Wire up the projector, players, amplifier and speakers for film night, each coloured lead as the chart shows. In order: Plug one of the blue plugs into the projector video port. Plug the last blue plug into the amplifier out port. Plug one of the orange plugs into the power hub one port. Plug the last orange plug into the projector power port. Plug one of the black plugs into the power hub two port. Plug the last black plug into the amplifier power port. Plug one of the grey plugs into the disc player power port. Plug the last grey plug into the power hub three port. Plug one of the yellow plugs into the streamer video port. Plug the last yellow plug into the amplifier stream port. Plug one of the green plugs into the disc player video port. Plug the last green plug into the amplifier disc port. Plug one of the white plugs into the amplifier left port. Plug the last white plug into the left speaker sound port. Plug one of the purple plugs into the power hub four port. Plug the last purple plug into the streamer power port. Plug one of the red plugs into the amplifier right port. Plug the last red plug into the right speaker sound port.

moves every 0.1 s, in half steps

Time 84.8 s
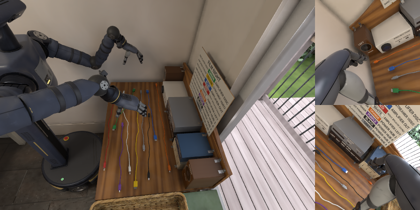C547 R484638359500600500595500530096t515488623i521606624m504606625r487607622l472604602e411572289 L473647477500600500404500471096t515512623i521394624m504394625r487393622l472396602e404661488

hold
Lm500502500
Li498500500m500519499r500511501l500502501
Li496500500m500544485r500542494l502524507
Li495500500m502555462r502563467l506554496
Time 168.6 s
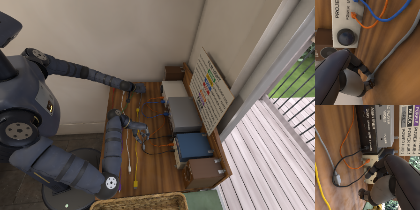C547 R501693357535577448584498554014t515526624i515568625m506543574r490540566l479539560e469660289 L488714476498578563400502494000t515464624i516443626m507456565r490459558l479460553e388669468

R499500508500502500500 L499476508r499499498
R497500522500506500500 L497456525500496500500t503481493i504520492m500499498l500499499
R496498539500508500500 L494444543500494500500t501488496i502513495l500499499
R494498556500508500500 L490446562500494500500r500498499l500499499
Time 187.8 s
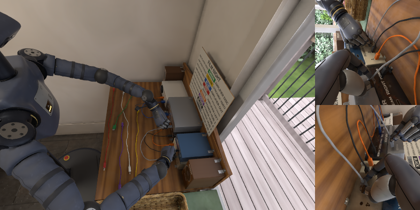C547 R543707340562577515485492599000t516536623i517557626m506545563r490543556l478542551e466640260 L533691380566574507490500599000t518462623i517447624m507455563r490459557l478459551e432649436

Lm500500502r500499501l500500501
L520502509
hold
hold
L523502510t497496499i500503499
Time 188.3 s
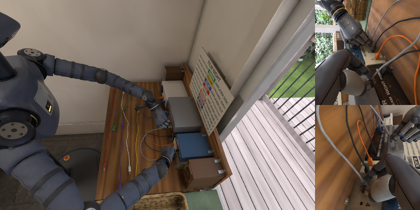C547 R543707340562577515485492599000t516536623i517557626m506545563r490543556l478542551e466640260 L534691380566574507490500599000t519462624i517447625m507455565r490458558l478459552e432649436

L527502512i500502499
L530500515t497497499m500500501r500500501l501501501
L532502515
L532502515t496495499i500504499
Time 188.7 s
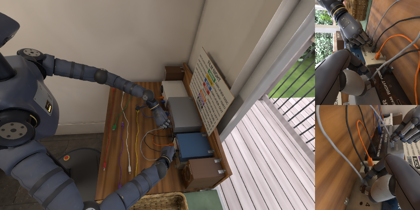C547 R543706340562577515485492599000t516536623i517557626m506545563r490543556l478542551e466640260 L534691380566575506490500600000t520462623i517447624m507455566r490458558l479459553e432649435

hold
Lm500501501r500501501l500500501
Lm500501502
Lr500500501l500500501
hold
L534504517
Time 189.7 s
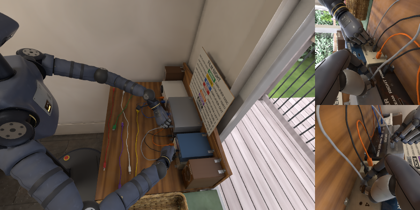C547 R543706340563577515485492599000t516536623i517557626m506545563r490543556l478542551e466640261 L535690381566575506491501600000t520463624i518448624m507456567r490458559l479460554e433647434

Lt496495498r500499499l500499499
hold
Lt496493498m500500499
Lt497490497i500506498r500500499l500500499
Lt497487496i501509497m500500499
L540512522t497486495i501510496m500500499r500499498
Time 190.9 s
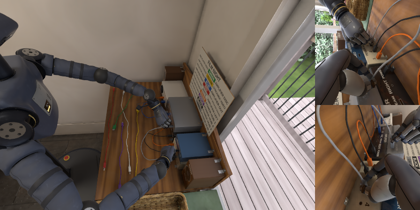C547 R543706340563576515485492599000t516536623i517557626m506545563r490543556l478542551e466640261 L535690380566575505491501600000t520464624i518450624m507455563r490457556l478458551e434646433

R519502498t501511497i502488496 L530514515t496492498i499501499m500500502r500501501l501501501e503494500
R518502496t500499500i500501500 L514516504t495502500i497492501m500501507r500502505l501501503
R516504498t500498500i500502500 L510516503t495509501i498485502r500501506l501503506
R513504497t499497500i499502500 L511512501t496511501i498484502m500501505r500501505l501502507
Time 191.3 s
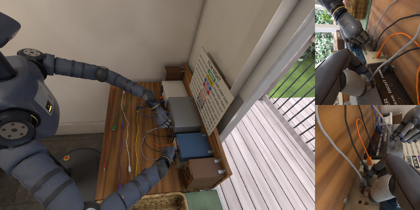C547 R544706340563576515486492599003t517534624i517560626m506545563r490543556l478542551e466640260 L535691381567574507490500599000t518466624i517446623m507456569r490459560l479460554e433646436

R504496489t499496500i499502499 L506500511t496510500i498483502
R495482478t499492500i499508499m500500502r500500503l500500502 L490484516t499504500i499494501m499500502r500500502l500500502
R488462459500504500500t499494500i499507498m500499507r500498506l501498505 L476464534500496500500i499500500m499500502r500500502l500500501
R481446441500508500500i499503498m500500506r500499504l500499503 L469452548500492500500t500499500m500500502
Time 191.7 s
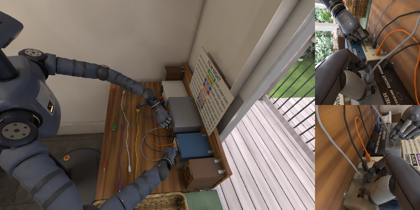C547 R544703335563576514487492599013t516527624i516568625m506544565r490542559l478541553e464637256 L534688385567574508488500599017t515475624i515429626m506457571r490459564l479461559e432645441

R478440433500512500500t499499501i499500500m500500506r500498505l501498505 L467450555500488500500m500500502r500500502
R476440432500516500500m500501503r500498504 L464454551500484500500i500502500m500500502r500501501
R473440434498522501500i500497501m500500502 L465460543498478501500r500501501
R469440438500526503500i500498500m500500502r500500502l500500502 L464470531498474501500
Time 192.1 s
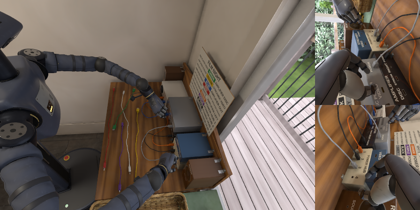C547 R539690320564576506499493600015t515526625i515569626m506544571r490540564l479539558e455626244 L527679396565574516476500597014t515474624i515432626m506457573r490460565l479461559e426641456

R470452455500526503500m500500502 L470484514498474501500
R472468471500526503500m500500502r500500501 L479500496498472501500
R479480483498526501500 L489510486498472501500e501516489
R487488493498526501500m500500501 L495516481497474500500e507518479
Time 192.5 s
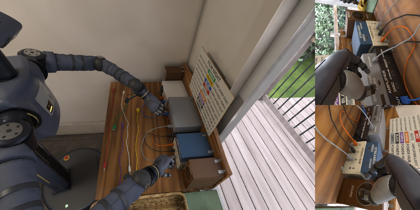C547 R533682312563577493518494598014t515526625i515568625m506544573r490540566l479539559e447621238 L522677397561575528457501590014t515474624i515432626m506457574r491460566l479461559e424642457

R491494502500522500500m500500501 L498514484499478498500
R495496504500516500500 L498508488500484500500
R498500501500510500500 L499504496500492500500
hold
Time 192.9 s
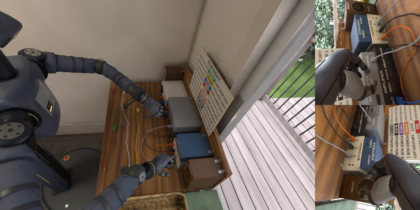C547 R531681312562577486530494595014t515526625i515568625m506544574r490540566l479539559e447621238 L521679395557575534447502585014t515474624i515432626m506457574r491460566l479461559e425645454

hold
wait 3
L497498500
L494498499
hold
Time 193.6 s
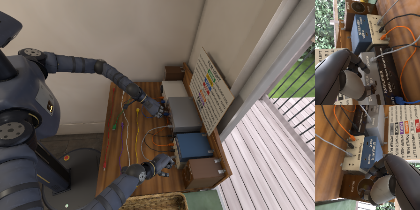C547 R532681312562577485530494595014t515526625i515568625m506544574r490540566l479539559e447621238 L521679395557574534447502585014t515474624i515432626m506457574r491460566l479461559e424645454

R498498501
hold
R500500500
R500506500e500502500 L500506500e502506499
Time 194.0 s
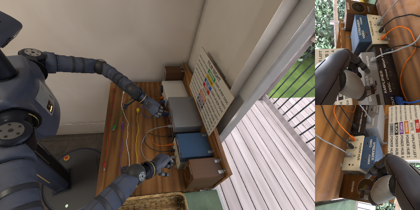C547 R531681312562577485530494595014t515526625i515568625m506544574r490540566l479539559e447621238 L521679395557575534447502585014t515474624i515432626m506457574r491460566l479461559e424645454

R500520500e500516500 L500520500e502520499
R500532500e500532500 L500532500e500532500
R500534500e500536500 L500534500e500534500
R500522500e500524500 L500522500e500524500
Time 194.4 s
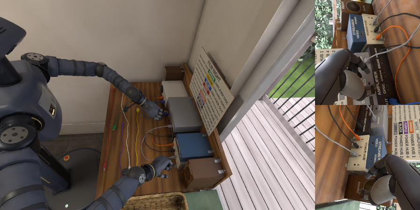C547 R532688312562577485530494595014t515526625i515568625m506544574r490540566l479539559e447626238 L521686395557575534447502585014t515474624i515432626m506457574r491460566l479461559e424651454

hold
hold
hold
hold
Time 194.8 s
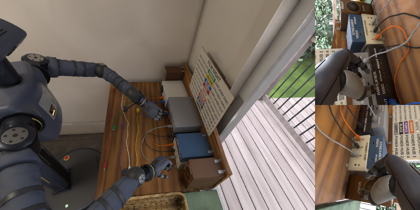C547 R531688312562577485530494595014t515526625i515568625m506544574r490540566l479539559e447627238 L521686395557574534447502585014t515474624i515432626m506457574r491460566l479461559e424652454

hold
R497502500500504500500 L498502501500494500500
R493502501500510500500 L494500505500488500500
R486502501500520503500 L487502510498480501500
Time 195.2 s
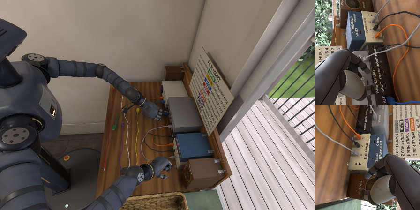C547 R530689312561577482535494593014t515526625i515568625m506544574r490540566l479539559e447628238 L520686396555575538442502581014t515474624i515432626m506457574r491460566l479461559e424653454

R478502502500528503500 L481504515498472501500
R469502499498532501500 L473506524498468501500
R460504498500534500500 L466506532500466500500
R455506498500536500500 L459508538500464500500
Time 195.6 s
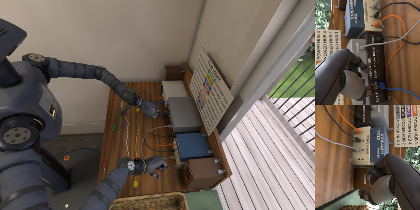C547 R523689311554578468557494582014t515526625i515568625m506544574r490540566l479539559e447629238 L513688402544575549424502565014t515474624i515432626m506457574r491460566l479461559e422657454

R449508497498536501500 L454508542499464498500
R445508495498536501500 L452512546498464501500
R442510495498534501500 L451516547498464501500e480516513
R444514494498534501500 L451516547498464501500
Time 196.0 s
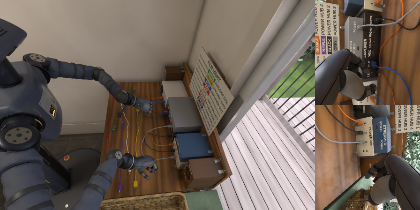C547 R511691310543578455576495565014t515526625i515568625m506544574r490540566l479539559e450632240 L502691412530576557410503543014t515474624i515432626m506457574r491460566l479461559e417662457

R444518494497536502500 L449518545498464501500
R448518495497536502500e532522531 L452520546500464500500
R451520496498534501500e531522532 L455524543501464502500
R456522496498534501500 L461526538500464503500
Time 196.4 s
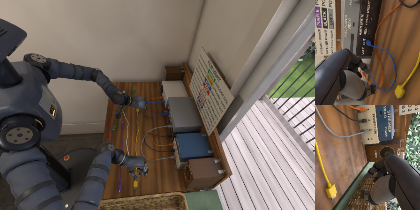C547 R499695308530578445590496543014t515526625i515568625m506544574r490540566l479539559e455636245 L491695421513577562402503517014t515474624i515432626m506457574r491460566l479461559e412666459

R461526496497536502500 L466526532498466501500
R472524497497532502500 L476526524498468501500
R482524499498526501500 L484524518500472500500
R489522499500516500500 L490522510500482500500
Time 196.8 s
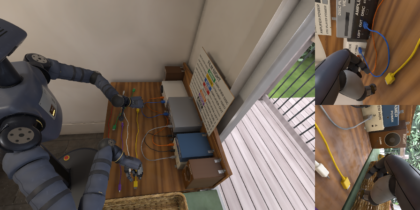C547 R493701308517578440597497523014t515526625i515568625m506544574r490540566l479539559e460643252 L486701426499578563400503495014t515474624i515432626m506457574r491460566l479461559e411670457

R493520498498508501500 L494518505
L498510501
R500504500
hold
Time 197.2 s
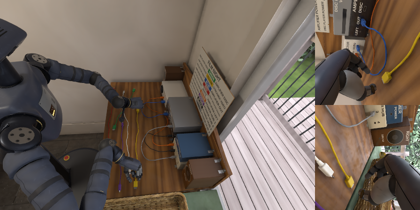C547 R493703307515578439598498521014t515526625i515568625m506544574r490540566l479539559e461645253 L486703427498578563400503494014t515474624i515432626m506457574r491460566l479461559e410671456

L500500500
Rt500498500i500501500 L500502500t500501500i500499500
R500508500502506499500 L500508500
R503518500502514499500 L499518498
R506532501500518500500 L499532498501502502500e496506501
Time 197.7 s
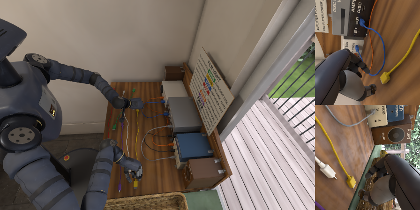C547 R493705307512578439599497516016t515525625i515569625m506544574r490540566l479539559e461646255 L486705427498578563400503494015t515475624i515432626m506457574r491460566l479461559e409672456

R507540499500516500500 L499542498e493508501
R504538499500510500500 L500540500500502500500
R502532499 L499532498
R500522500e504502505 L499522498
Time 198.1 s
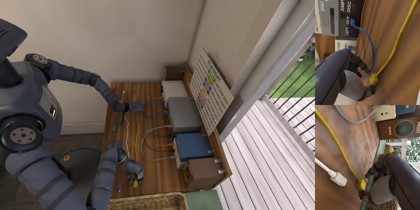C547 R494713307507578438600497508017t515524625i515569625m506544574r490540566l479539559e462651258 L486713427499577563400502495015t515475624i515431626m506457574r491460566l479461559e408674455

R500514500 L500514500
L500506500
hold
Rt502501500 Lt502501500
hold
Rt502506500i500496500 Lt502496501i500505500
